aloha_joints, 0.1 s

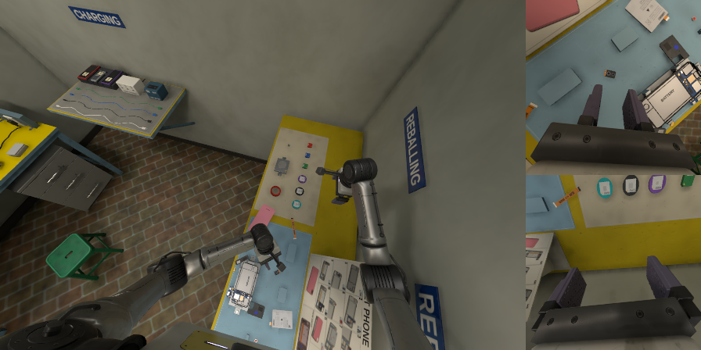R joints 28 16 -20 90 25 -110 109, 538 -224 1140, 1 1 -100, 100 3 1, 94. L joints 9 14 -58 88 51 -81 89, 224 -26 952, -46 -36 -81, -63 78 0, 34. Torso joints 671. Base. Camera 221 13 1800, 43 10 -90, 22 -98 0
[0.165, 0.236, -1.018, 1.542, 0.898, -1.414, 1.557, 0.36, 0.491, 0.272, -0.351, 1.570, 0.432, -1.925, 1.906, 1.00, 0.671, 0.000, 0.000, 0.000]

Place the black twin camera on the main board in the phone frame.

[0.213, 0.196, -1.051, 1.456, 0.919, -1.442, 1.466, 0.36, 0.490, 0.272, -0.351, 1.569, 0.432, -1.925, 1.906, 1.00, 0.671, 0.000, 0.000, 0.000]
